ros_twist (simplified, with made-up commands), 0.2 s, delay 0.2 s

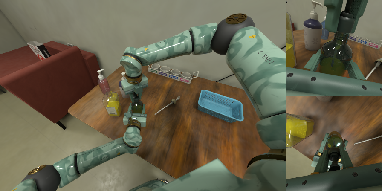R 504 -110 152, -1 0 -100, 16 -99 0, 29. L 512 -119 72, 90 -42 -13, -43 -90 -2, 62. Base. Head -20 48. Camera 168 -27 555, 63 -23 -74, -34 -94 0

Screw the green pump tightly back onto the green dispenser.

right_twist: {linear: {x: -0.001, y: 0.002, z: 0.020}, angular: {x: 0.00, y: 0.00, z: 0.00}}
right_gripper: {position: 0.024}
left_twist: {linear: {x: 0.000, y: 0.000, z: 0.000}, angular: {x: 0.00, y: 0.00, z: 0.00}}
left_gripper: {position: 0.057}
cmd_vel: {linear: {x: 0.000, y: 0.000}, angular: {z: 0.00}}
head: {pan: 0.00, tilt: 0.00}
